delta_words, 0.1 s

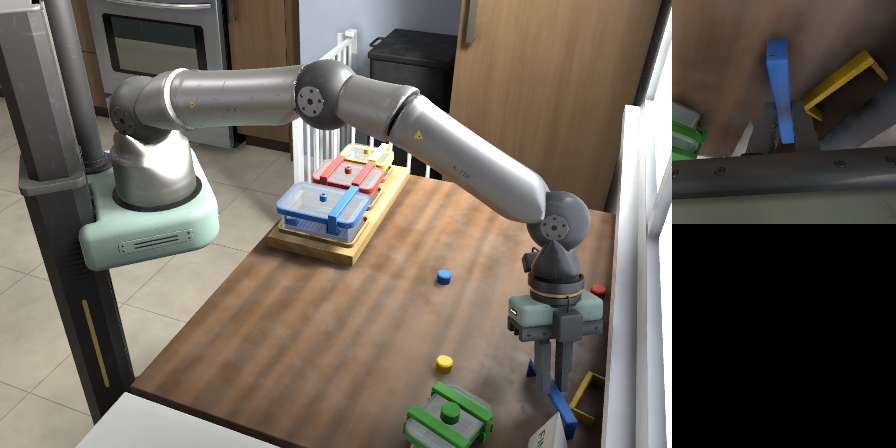R 296 643 597, 5 94 -34, 99 0 15, 15. Base. Camera 686, 0 55 84, 100 -1 0

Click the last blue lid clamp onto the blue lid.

R left 2 up 15 away 2 close 15 B500500500
